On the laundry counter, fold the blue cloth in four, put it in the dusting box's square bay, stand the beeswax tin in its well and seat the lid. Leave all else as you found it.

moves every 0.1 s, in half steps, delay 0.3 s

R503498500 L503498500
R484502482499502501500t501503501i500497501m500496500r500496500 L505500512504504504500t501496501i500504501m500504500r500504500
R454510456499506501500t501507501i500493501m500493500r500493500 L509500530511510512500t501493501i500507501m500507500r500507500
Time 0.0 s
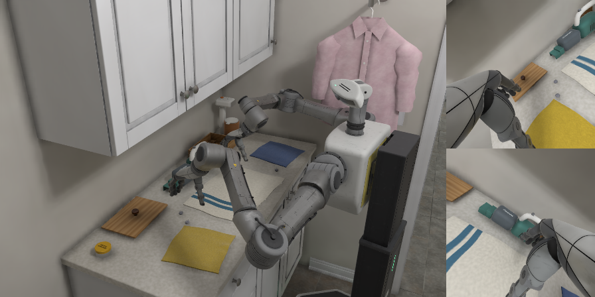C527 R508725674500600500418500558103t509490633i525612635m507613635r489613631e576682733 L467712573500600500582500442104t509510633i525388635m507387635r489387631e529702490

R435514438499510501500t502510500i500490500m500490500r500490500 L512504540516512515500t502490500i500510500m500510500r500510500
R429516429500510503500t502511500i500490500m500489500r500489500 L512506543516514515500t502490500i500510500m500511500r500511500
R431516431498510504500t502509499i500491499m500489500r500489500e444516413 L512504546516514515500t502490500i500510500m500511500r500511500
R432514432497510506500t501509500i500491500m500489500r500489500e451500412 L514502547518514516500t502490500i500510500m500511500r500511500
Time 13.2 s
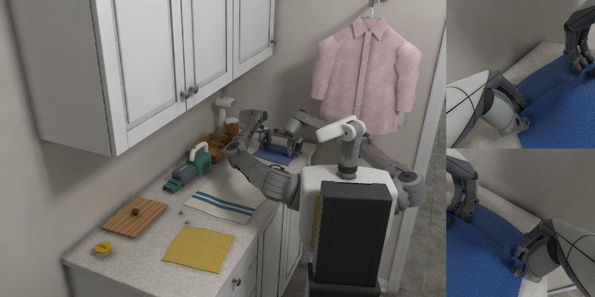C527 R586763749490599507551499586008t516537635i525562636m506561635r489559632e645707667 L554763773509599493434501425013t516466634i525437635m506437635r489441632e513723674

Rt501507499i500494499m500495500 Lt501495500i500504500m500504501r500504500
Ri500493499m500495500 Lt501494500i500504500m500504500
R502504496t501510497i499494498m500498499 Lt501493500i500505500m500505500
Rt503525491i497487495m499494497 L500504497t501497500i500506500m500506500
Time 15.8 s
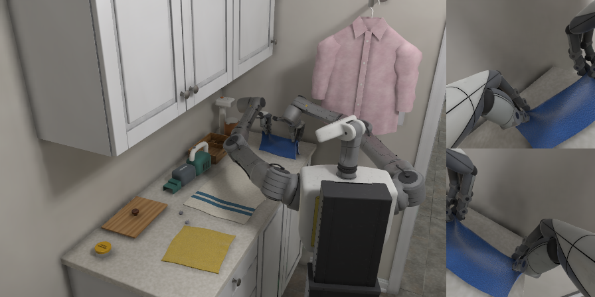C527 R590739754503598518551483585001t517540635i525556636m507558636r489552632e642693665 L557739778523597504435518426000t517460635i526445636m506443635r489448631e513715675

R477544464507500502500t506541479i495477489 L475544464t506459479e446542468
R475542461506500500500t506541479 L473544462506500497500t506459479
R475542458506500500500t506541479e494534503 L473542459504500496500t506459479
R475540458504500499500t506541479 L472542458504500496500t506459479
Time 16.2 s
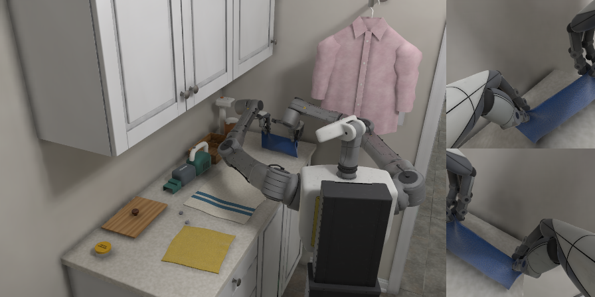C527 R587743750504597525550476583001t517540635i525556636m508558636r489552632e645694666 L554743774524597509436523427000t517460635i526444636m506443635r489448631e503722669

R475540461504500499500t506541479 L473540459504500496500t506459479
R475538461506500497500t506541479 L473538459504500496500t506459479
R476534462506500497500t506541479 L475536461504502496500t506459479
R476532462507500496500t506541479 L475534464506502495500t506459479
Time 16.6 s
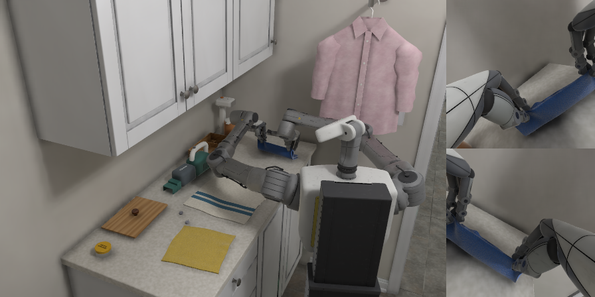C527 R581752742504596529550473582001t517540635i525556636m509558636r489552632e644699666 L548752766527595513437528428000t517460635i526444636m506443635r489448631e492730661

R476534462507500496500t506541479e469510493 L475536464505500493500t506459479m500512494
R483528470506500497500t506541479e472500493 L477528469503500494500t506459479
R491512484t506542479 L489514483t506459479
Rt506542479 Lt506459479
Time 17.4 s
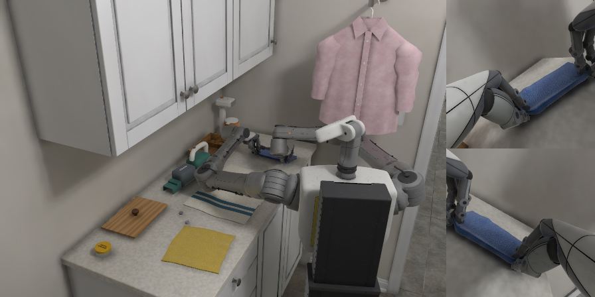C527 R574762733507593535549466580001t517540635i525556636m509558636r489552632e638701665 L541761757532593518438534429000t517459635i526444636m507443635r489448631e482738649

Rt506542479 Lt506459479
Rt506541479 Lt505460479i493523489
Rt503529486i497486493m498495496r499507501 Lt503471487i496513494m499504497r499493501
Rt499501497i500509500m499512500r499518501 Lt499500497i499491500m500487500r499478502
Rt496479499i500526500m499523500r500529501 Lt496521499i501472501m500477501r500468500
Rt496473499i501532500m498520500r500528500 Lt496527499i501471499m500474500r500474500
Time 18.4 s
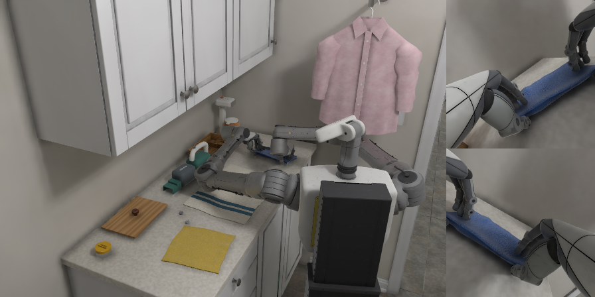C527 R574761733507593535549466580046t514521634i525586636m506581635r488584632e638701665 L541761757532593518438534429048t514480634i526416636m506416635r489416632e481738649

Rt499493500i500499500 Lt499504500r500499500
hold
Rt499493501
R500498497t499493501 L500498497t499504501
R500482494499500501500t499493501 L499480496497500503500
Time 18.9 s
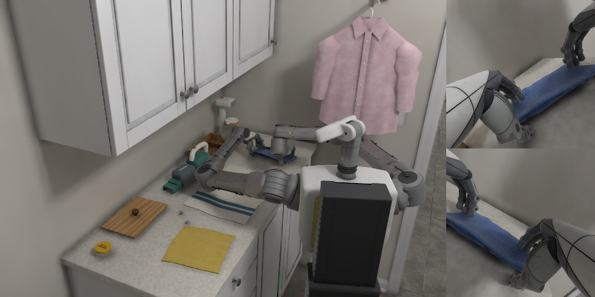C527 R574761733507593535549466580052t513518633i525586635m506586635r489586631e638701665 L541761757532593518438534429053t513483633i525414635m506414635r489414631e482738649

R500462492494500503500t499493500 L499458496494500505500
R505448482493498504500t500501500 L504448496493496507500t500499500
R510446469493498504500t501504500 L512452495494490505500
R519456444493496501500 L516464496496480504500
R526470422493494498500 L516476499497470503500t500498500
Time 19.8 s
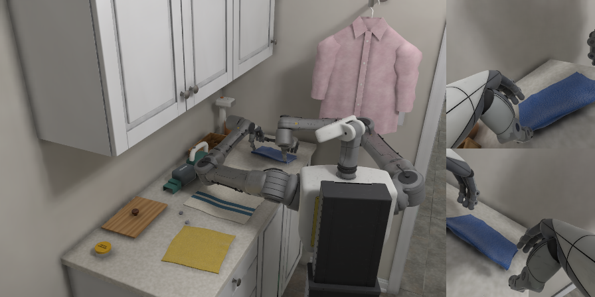C527 R579748716504596529546473584054t513515634i525586635m506586635r489586631e649689666 L544749757524596516453526415054t513484634i525414635m506414635r489414631e481731651

R534478407495494494500e512422478 L525486501497464500500
R534478407493494495500e507420472 L524486500499464499500
R532478405493494495500e507434475 L524486500500464500500
R531478406493494495500e503434470 L524488502499464501500
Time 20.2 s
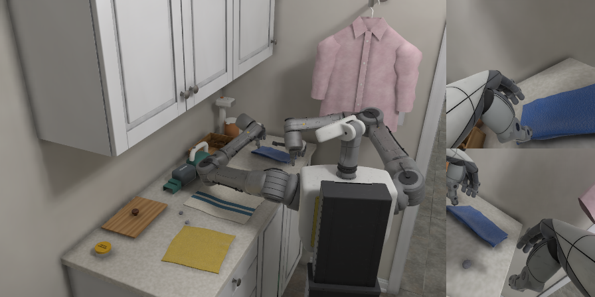C527 R585744700505596528541473587054t513516634i525586635m506586635r489586631e655674663 L547747757520596520474525407054t513484634i525414635m506414635r489414631e485734654

R532478408495494494500e501440472 L524486502499464501500
R532480411495494494500e501448472 L525488501499464501500
R521486440e501466480 L525488501497464500500e547494533
L525488501496464501500
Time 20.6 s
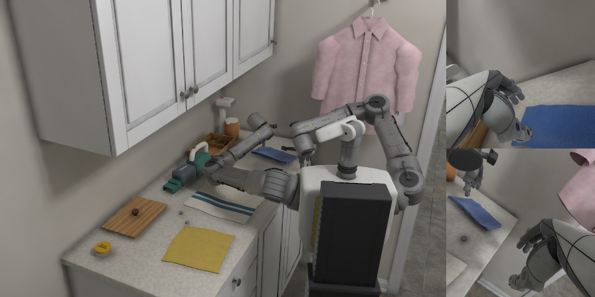C527 R592740680506597525536474590054t513516634i525586635m506586635r489586631e656659656 L552744758515596524501524403054t513484634i525414635m506414635r489414631e492735659

R502500496 L523490501497464503500
L521494499497466503500
R503500497499500499500 L520494495496466501500
R502498496 L519496491494464500500
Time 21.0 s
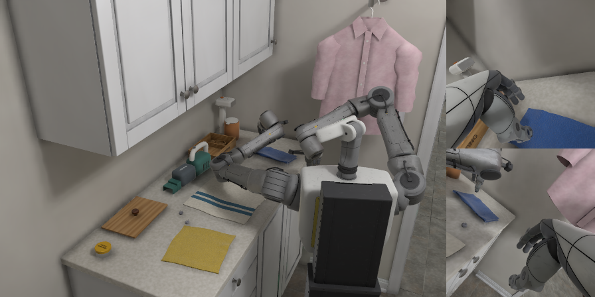C527 R595737671508597524534475591054t513516634i525586635m506586635r489586631e656655654 L556742759507596525530522407054t513484634i525414635m506414635r489414631e501734665

L519502488489466500500
L516506488484468501500
L513510485482470501500
L512514481480470499500
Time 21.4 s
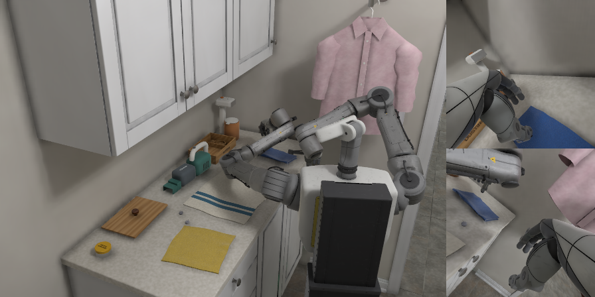C527 R595738671509597523533475591054t513516634i525586635m506586635r489586631e655655654 L560742758502597522553518417054t513484634i525414635m506414635r489414631e512734671

L511516479480468499500e547488516
L511518482480470499500e529464517
L508526485483474499500e509454513
L505534485489480500500e498464507
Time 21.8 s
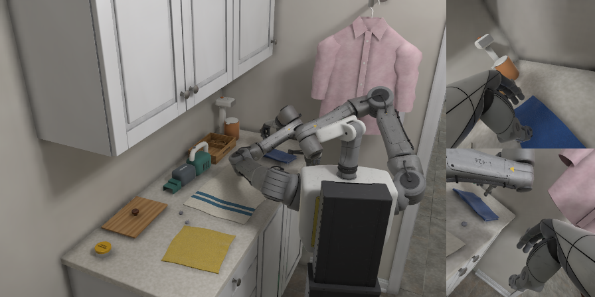C527 R595738671509597523533475591054t513516634i525586635m506586635r489586631e655655654 L562745755500600510571507430054t513484634i525414635m506414635r489414631e522733675

L503544489494488500500e490478501
L502552493e486486499
L500538497e490494498
L500514497e497496500
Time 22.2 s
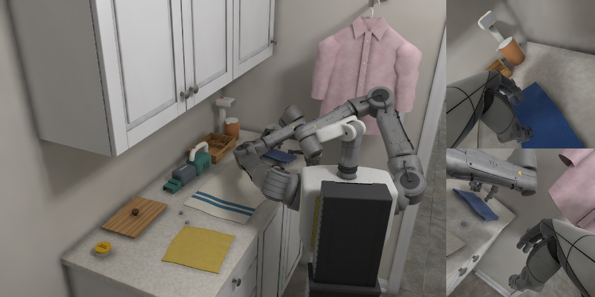C527 R595738671509597523533475591054t513516634i525586635m506586635r489586631e655655654 L563751752500600501580501440054t513484634i525414635m506414635r489414631e522725676

Le503502500
hold
L503496497
hold
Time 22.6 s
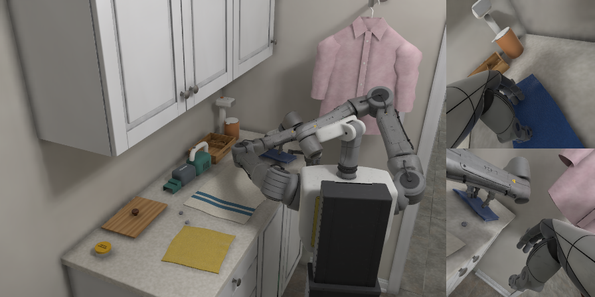C527 R595738671509597523533475591054t513516634i525586635m506586635r489586631e655655654 L563758752500600501581501441054t513484634i525414635m506414635r489414631e520724676

hold
L503502500
L506514503500502500500
L508522506
L510524507500502500500
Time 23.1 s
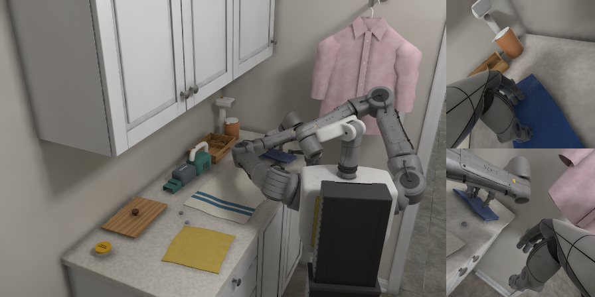C527 R595738671509597523533475591054t513516634i525586635m506586635r489586631e655655654 L563758752500600501581501441054t513484634i525414635m506414635r489414631e520725676

L508518506500502500500
L506502503
L504498499
hold
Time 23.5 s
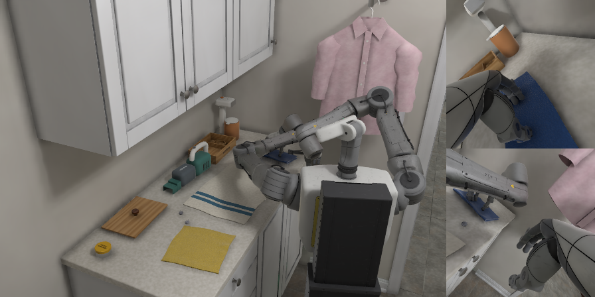C527 R595737670509597523533475591054t513516634i525586635m506586635r489586631e655655654 L564763754500600500580500440054t513484634i525414635m506415635r489414631e522727676

Li500501500
Li500501501
hold
Lt500500499
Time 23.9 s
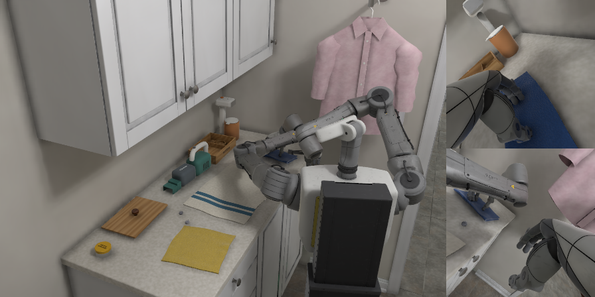C527 R595738671509597523533475591054t513516634i525586635m506586635r489586631e655655654 L565762754500600500580500440053t513484634i525414636m506414635r489414631e522726676

hold
Lt501497500i500504500m500503501r500503500
L503502497t501495500i500506499m500505500r500505500
Lr500505500
L502502496i500506500m500506500r500505500
L500502497t501496500m500505500r500505500
L500502497i500505500m500505500r500505500
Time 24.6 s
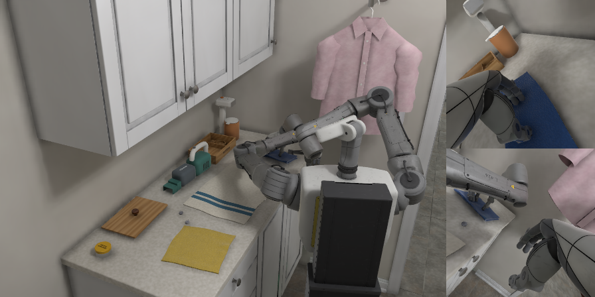C527 R595738671509597523533475591054t513516634i525586635m506586635r489586631e655655654 L565762754500600500580500440048t513482634i525418635m506418635r489417631e522726676

Li500506500m500505500r500505500
L502504496t501496500i500506500m500505500r500505500
Li500506500m500505500r500505500
Lt501496500i500506499m500505500r500505500
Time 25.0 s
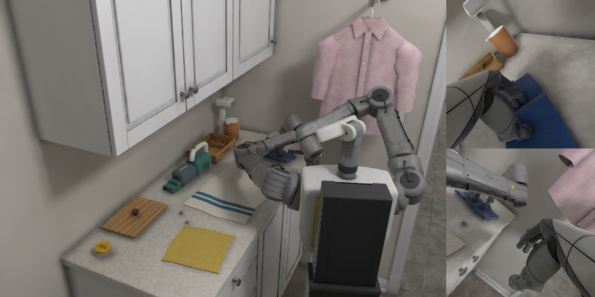C527 R595738671509597523533475591054t513516634i525586635m506586635r489586631e655655654 L565762754500600500580500440040t514479634i525423636m506423635r489423631e522727676

Lt501496500i500506499m500505500r500505500
L503502497t501496500i500506500m500505500r500505500
Lt501495500m500504500r500505500
Lt501495500i500504500m500504500r500505500
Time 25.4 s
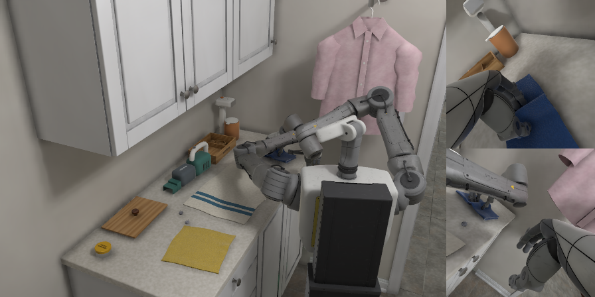C527 R595738670509597523533475591054t513516634i525586635m506586635r489586631e655655654 L565762754500600500580500440029t514476634i525430635m506430635r489430631e522727676

Lt501495500i500506500m500504500r500505500
Lt501495500m500504500r500505500
Lt501494500i500505500m500504500r500505500
Lt501494500i500506499m500504500r500506500
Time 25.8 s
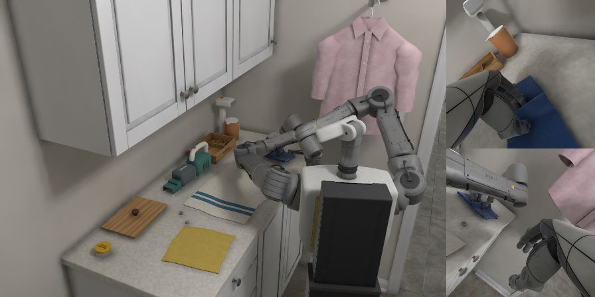C527 R595738671509597523533475591054t513516634i525586635m506586635r489586631e655655654 L565762754500600500580500440020t515472634i525435636m506435635r489436632e522727676

Lt501493500i500507499m500505500r500506500
Lt501492500m500505500r500506500
Lt501497500i499507500m500505500r500506500
Lt501497499i499501500m500506500
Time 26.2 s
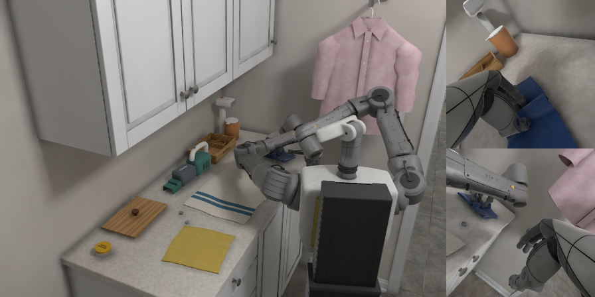C527 R595738670509597523533475591054t513516634i525586635m506586635r489586631e655655654 L565762754500600500580500440015t515470635i525439636m506438635r489442632e522727676

Li499501499m500507499r500503499
Lm500507499
L502502496t502480495i498510497m500505497
Lt504466489i497518494m499508495
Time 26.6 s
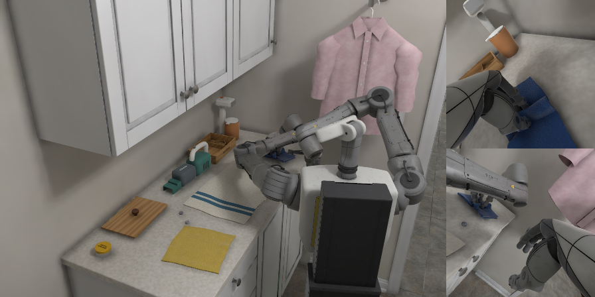C527 R595738671509597523533475591054t513516634i525586635m506586635r489586631e655655654 L565762754500600500580500440012t515470635i525442636m506442637r489447632e522726676

Lt506456480i495524489m499511492
Lt506458481m499512493
Lt505459481
Lt505459481
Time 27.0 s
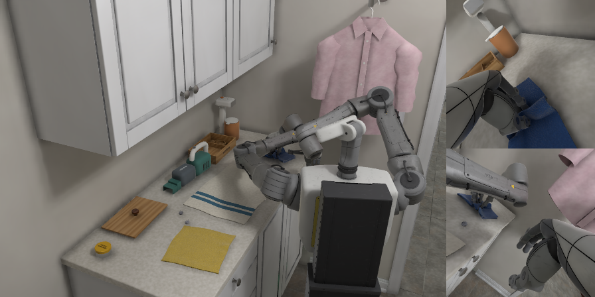C527 R595738671509597523533475591054t513516634i525586635m506586635r489586631e655655654 L565762754500600500580500440006t516466635i526445636m506443636r489447632e522726676

Lt505459481i494522490m499512494
Lt505459481m499513494
Lt505459481i494523489
Lt506458481
Lt506457480i494522489m501513493
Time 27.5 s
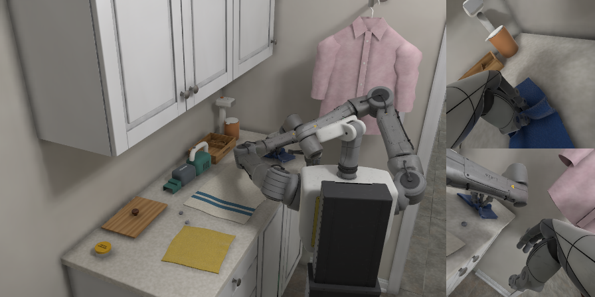C527 R595738671509597523533475591054t513516634i525586635m506586635r489586631e655655654 L565762754500600500580500440004t516466635i525446636m505444636r489447632e522726676

L500488497t506457480
L500458497t506457480
L500432497t506457480e500446508
L500420497t506457480e494420508
L494416500t506457480e495414507
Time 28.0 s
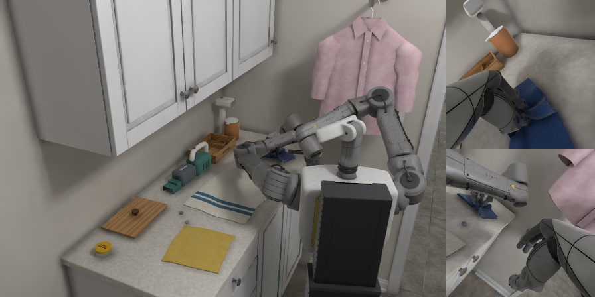C527 R595738671509597523533475591054t513516634i525586635m506586635r489586631e655655654 L565759754500600500580500440004t516465635i525446636m506445636r489447632e522725676

Re501504501 L486416505t506457480i494523488e493410501
L471422507t506457480e483412494
L450432505500498500500t506457480e470416485
L431450496500494500500t506457480e456440478
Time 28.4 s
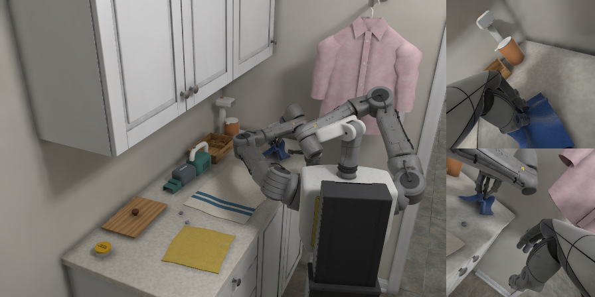C527 R595738670509597523533475591054t513516634i525586635m506586635r489586631e655655654 L564744754500600500580500440004t516465635i525446636m506445636r489447632e520707677

L413470479500492500500t506457480e440470473
L406486469500490500500t506457480e431474466
L404494466500488500500t506457480e429478462
L405494465500488500500t506457480e435484462
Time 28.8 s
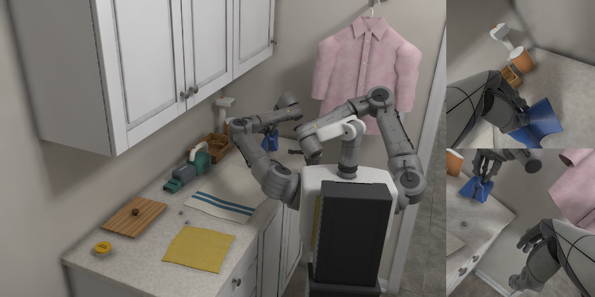C527 R595738671509597523533475591054t513516634i525586635m506586635r489586631e655655654 L552732755500600500581500442004t516465635i525445636m506444636r489447632e510694673

L404496463499488499500t506457480m499514493
L404494463497488500500t506457480
L405494465499488501500t506457480
L423496470499490501500t506457479i493524488
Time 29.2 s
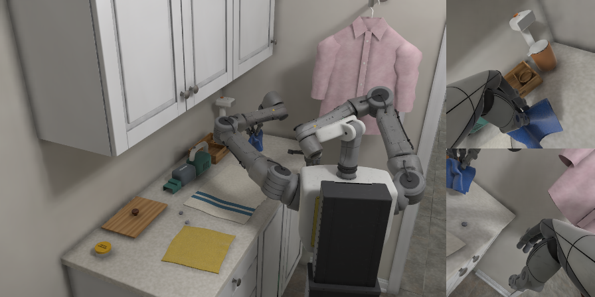C527 R595738671509597523533475591054t513516634i525586635m506586635r489586631e656655654 L531732747500600501586500449004t516465635i525445636m507444636r489446632e494690663

L461496484t506457479
L492496494t506457479
Lt506456479m497515492
Lt506456479
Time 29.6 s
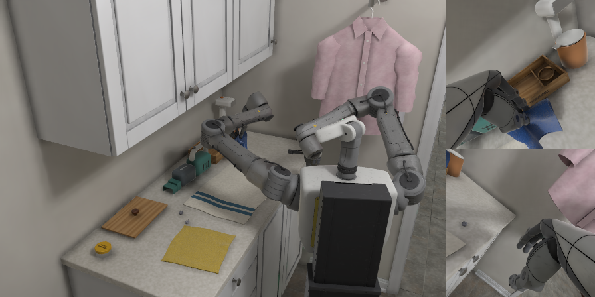C527 R595738670509597523533475591054t513516634i525586635m506586635r489586631e656655654 L512731741500600500589500455004t516465635i526446636m508444636r489446632e484690655

Lt506456479
Lt506456479
Lt506456479
Lt506456479
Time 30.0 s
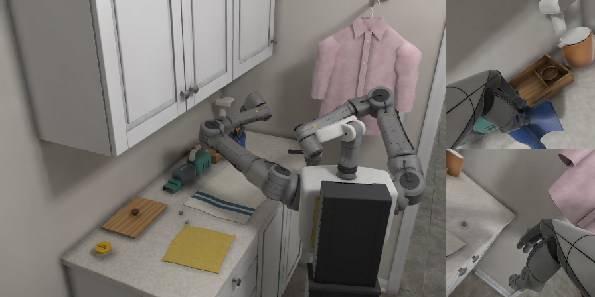C527 R595738671509597523533475591054t513516634i525586635m506586635r489586631e656655654 L512731741500600500589500455003t516465635i526446636m510445636r489446632e485690656

Lt506456479
Lt506456479
Lt506456479
Lt506456479
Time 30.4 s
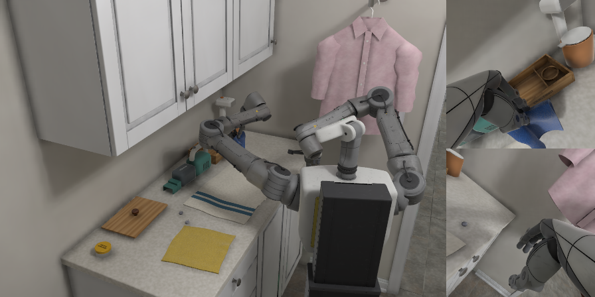C527 R595738671509597523533475591054t513516634i525586635m506586635r489586631e656655654 L512731741500600500590500455003t516465635i526446636m510445636r489446632e485690656

Lt506456479
Lt506456479
Lt506456479
Lt506456479
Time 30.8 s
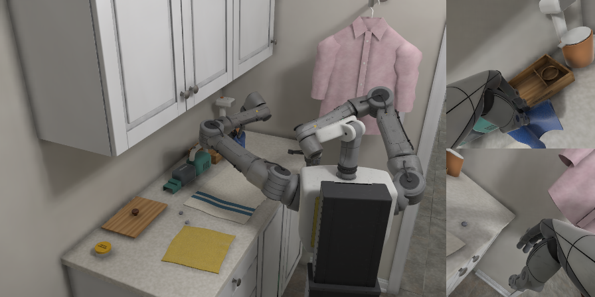C527 R595738671509597523533475591054t513516634i525586635m506586635r489586631e656655654 L512731741500600500589500455003t516465635i526446636m510445636r489446632e485690656

Lt506456479
Lt506456479
Lt506456479
Lt506456479
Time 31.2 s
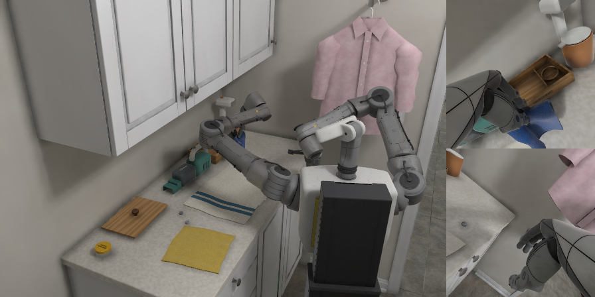C527 R595738671509597523533475591054t513516634i525586635m506586635r489586631e656655654 L512731741500600500589500455003t516465635i526446636m509445636r489446632e485690656

Lt506456479
Lt506456479
Lt506456479
Lt506456479
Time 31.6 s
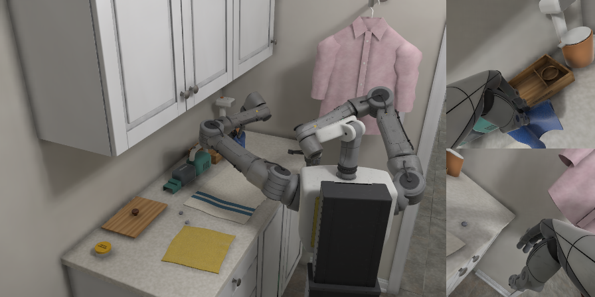C527 R595738671509597523533475591054t513516634i525586635m506586635r489586631e656655654 L512731741500600500589500455003t516465635i526446636m509445636r489446632e485690656

Lt506456479
Lt506456479
L497500500t506456479
L478508512t506456479
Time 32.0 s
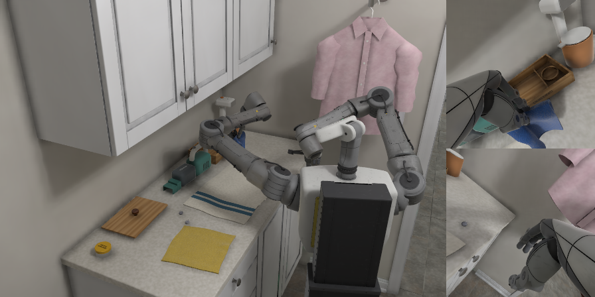C527 R595738671509597523533475591054t513516634i525586635m506586635r489586631e656655654 L512731741500600500589500455003t516465635i526446636m509445636r489446632e485690656

L456518526t506456479
L443520533503498500500t506456479e500508503
L441518533t506456479
L439512531t506456479
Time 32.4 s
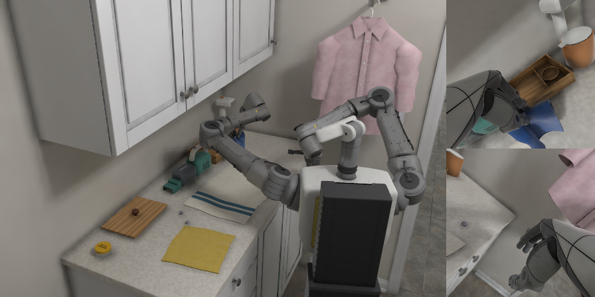C527 R595738671509597523533475591054t513516634i525586635m506586635r489586631e656655654 L509732743500600499589500455003t516465635i526446636m509445636r489446632e484691656

L438510530501500501500t506456479
L439512529t506456479
L444514527t506456479
L451516523t506456479
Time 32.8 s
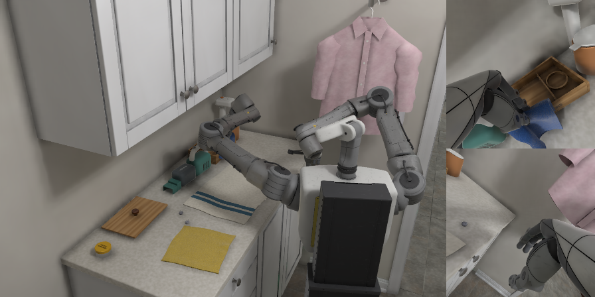C527 R595738671509597523533475591054t513516634i525586635m506586635r489586631e656655654 L496737750500600500590499456003t516465635i526446636m509445636r489446632e484693656

L455518519t506456479
L460520518t506456479
L464522517t506456479
L470528514t506456479
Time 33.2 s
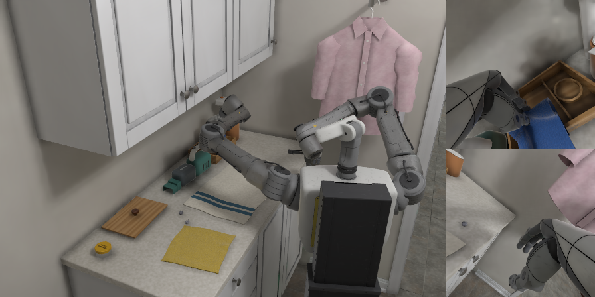C527 R595738671509597523533475591054t513516634i525586635m506586635r489586631e656655654 L484741756500600499590499456003t516465635i526446636m509445636r489446632e485696657

L473532512t506456479
L478532509t506456479e512516513
L484532506t506456479
L486532505t506456479
